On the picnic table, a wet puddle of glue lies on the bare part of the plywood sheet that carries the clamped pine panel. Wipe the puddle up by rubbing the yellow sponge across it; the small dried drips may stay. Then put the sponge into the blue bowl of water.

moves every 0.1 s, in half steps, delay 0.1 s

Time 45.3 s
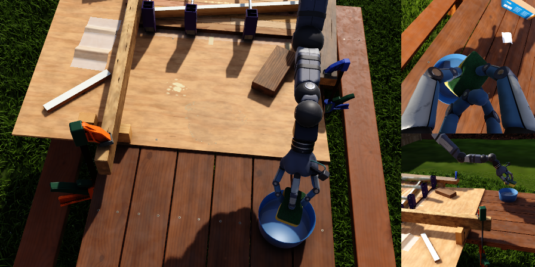C558 R568805389493580440404511526041t500472648i531500647m500529649r521500594e581758494

hold
hold
hold
hold
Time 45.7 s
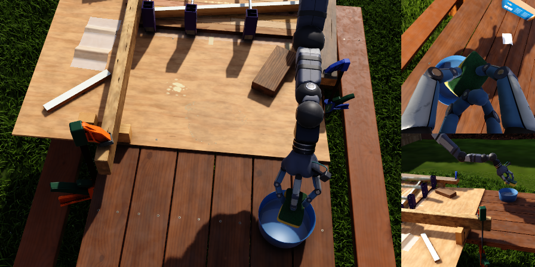C558 R569805388493580440404511526041t500472648i531500647m500529649r521500594e581756492

R500504500
R500516500e500518500
R500534500e500536500
R500546500e500544500
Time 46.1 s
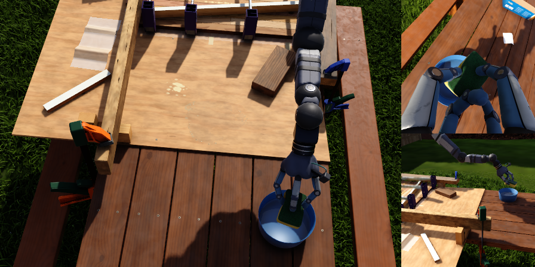C558 R569808388493580440404511526041t500472648i531500647m500529649r521500594e581758492

R500552500e500542500
R500546500e500540500
R500540500e500540500
R500534500e500542500
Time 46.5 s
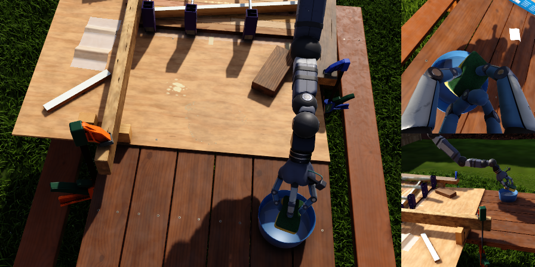C558 R569818389493580440404511526041t500472648i531500647m500529649r521500594e581767492

R500524500e500538500
R500510500
hold
hold
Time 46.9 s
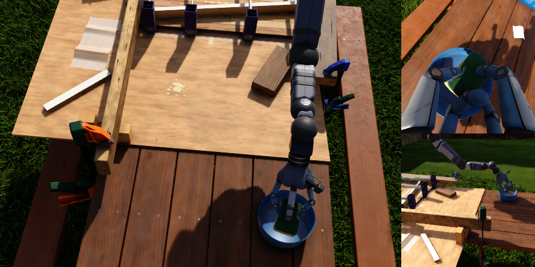C558 R569822388493580440404511526041t500472648i531500647m500529649r521500594e581774492

hold
hold
hold
R502518500
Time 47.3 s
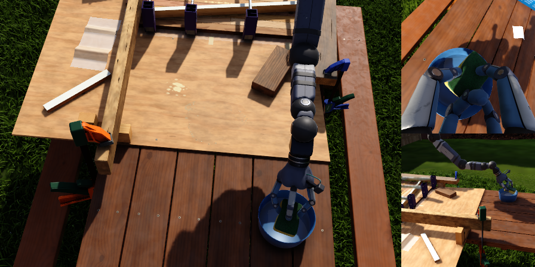C558 R569822388493580440404511526041t500472648i531500647m500529649r521500594e581774492

R502536500
R502538500
R502532500
R502526500
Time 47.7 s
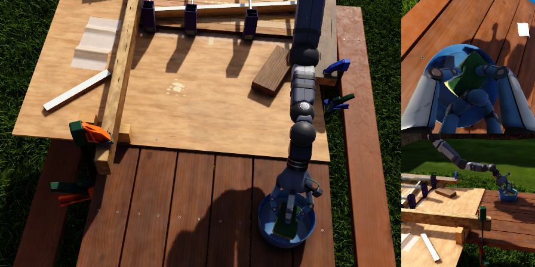C558 R569829388493580440404511526041t500472648i531500647m500529649r521500594e582774492

R500522500
R498520498
R500520500
hold
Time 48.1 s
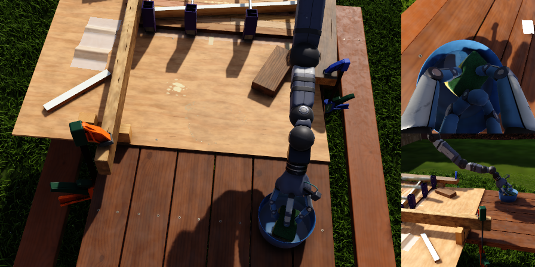C558 R569834388493580440404511526041t500472648i531500647m500529649r521500594e582773491

R500504502
hold
hold
hold
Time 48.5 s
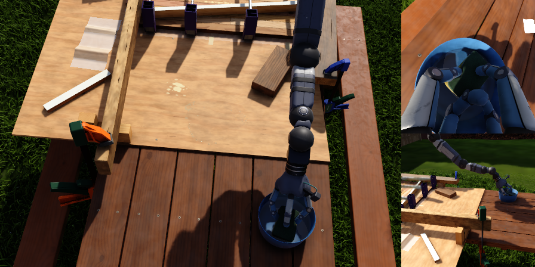C558 R569835388493580440404511526041t500472648i531500647m500529649r521500594e582773491

Rt500491499i510500500m500507499
Rt500483500
Rt500483500i510500500m500507499
Rt500483499i510500500m500509499
